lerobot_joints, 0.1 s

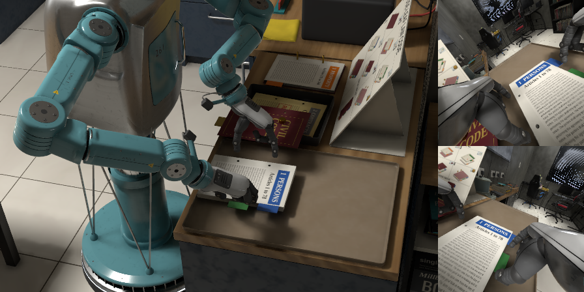R joints 70 90 -87 116 80 -24 34, 445 -353 55, -1 41 -91, 100 1 0, 36, tips 15 12 124, 16 83 126, 7 44 74. L joints 78 -12 -91 86 31 -89 103, 441 -176 54, 0 -18 -98, -100 -3 0, 55, tips 15 1 124, 15 -95 125, 6 -44 75. Torso joints 256. Base. Camera 806 -1446 1143, -27 73 -63, 95 30 -5
{"right_j1.pos": 70.4, "right_j2.pos": 90.4, "right_j3.pos": -86.7, "right_j4.pos": 115.9, "right_j5.pos": 80.4, "right_j6.pos": -23.6, "right_j7.pos": 33.6, "right_grip.pos": 38, "right_thumb_x.pos": 15.4, "right_thumb_y.pos": 11.6, "right_thumb_z.pos": 124.3, "right_index_x.pos": 15.5, "right_index_y.pos": 82.6, "right_index_z.pos": 125.7, "right_middle_x.pos": 6.7, "right_middle_y.pos": 43.5, "right_middle_z.pos": 74.0, "left_j1.pos": 78.0, "left_j2.pos": -11.9, "left_j3.pos": -91.4, "left_j4.pos": 86.4, "left_j5.pos": 30.6, "left_j6.pos": -89.2, "left_j7.pos": 103.0, "left_grip.pos": 58, "left_thumb_x.pos": 15.0, "left_thumb_y.pos": 1.0, "left_thumb_z.pos": 124.2, "left_index_x.pos": 14.8, "left_index_y.pos": -95.2, "left_index_z.pos": 125.4, "left_middle_x.pos": 6.3, "left_middle_y.pos": -43.7, "left_middle_z.pos": 74.6, "t1.pos": 255.9, "forward.pos": 0.0, "left.pos": 0.0, "turn_left.pos": 0.0}

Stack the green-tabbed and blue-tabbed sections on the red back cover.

{"right_j1.pos": 68.5, "right_j2.pos": 89.2, "right_j3.pos": -88.0, "right_j4.pos": 114.5, "right_j5.pos": 78.3, "right_j6.pos": -20.7, "right_j7.pos": 34.4, "right_grip.pos": 37, "right_thumb_x.pos": 15.7, "right_thumb_y.pos": 11.6, "right_thumb_z.pos": 124.3, "right_index_x.pos": 15.8, "right_index_y.pos": 82.3, "right_index_z.pos": 125.5, "right_middle_x.pos": 6.3, "right_middle_y.pos": 43.6, "right_middle_z.pos": 73.8, "left_j1.pos": 76.1, "left_j2.pos": -12.0, "left_j3.pos": -92.9, "left_j4.pos": 84.9, "left_j5.pos": 28.8, "left_j6.pos": -87.4, "left_j7.pos": 103.5, "left_grip.pos": 58, "left_thumb_x.pos": 15.0, "left_thumb_y.pos": 1.3, "left_thumb_z.pos": 124.2, "left_index_x.pos": 14.8, "left_index_y.pos": -95.4, "left_index_z.pos": 125.4, "left_middle_x.pos": 6.3, "left_middle_y.pos": -43.7, "left_middle_z.pos": 74.1, "t1.pos": 255.8, "forward.pos": -0.1, "left.pos": 0.1, "turn_left.pos": 0.0}
